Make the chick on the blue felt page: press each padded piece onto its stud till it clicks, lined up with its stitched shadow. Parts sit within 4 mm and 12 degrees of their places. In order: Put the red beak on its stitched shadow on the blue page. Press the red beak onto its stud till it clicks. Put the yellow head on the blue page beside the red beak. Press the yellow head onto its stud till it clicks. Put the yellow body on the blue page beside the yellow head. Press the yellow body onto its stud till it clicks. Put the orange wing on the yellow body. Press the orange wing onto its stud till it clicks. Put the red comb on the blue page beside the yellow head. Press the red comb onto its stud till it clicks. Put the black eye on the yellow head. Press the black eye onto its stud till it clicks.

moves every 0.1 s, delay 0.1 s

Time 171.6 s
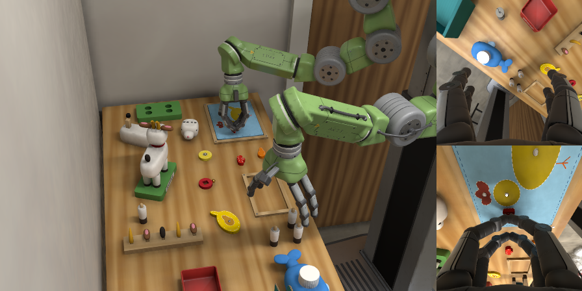C538 R514767620504597475599500516000t519491644i518505644m482506645r482494645e587709617 L537715475501600500423500564126t518574647i518426647m482426647r482574647e603679504

R483483474506500501500
R474489465508500501500
R469496461509501501500
R468503460510501502500
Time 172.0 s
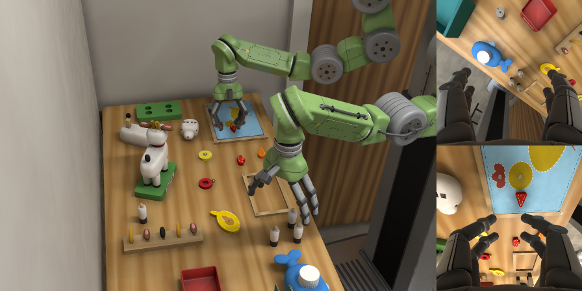C538 R508761611504598482599499516042t518471646i518529646m482529646r482471646e582707615 L537715475500600500423500564126t518574647i518426647m482426647r482574647e603679505

R469507461510501503500
R474511466509500502500
R479511473507500502500
R487511483504501502500
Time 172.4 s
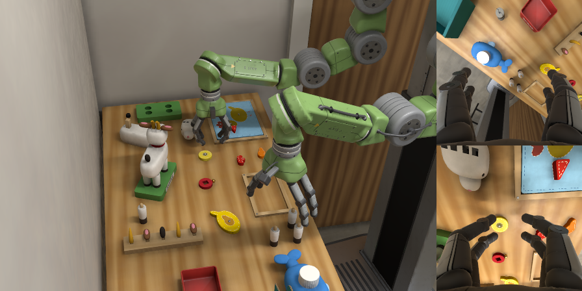C538 R494764595502600496599499515043t518471646i518529646m482530646r482470646e570706608 L537715475501600500423500564126t518574647i518426647m482426647r482574647e603679505

R494509491
R499505497500500501500
hold
hold
